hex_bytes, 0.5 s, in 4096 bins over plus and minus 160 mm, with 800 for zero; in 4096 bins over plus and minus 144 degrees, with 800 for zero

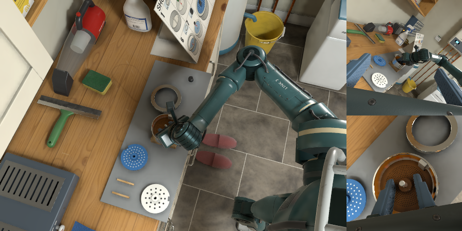R -59 993 398, -33 83 45, 81 0 59, 32. L -93 767 -79, -16 7 98, 89 -42 18, 110. Base. Camera 1064, -3 91 41, 100 4 0

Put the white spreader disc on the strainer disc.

8407485A781F8097D35D2800800800800800800000800800800
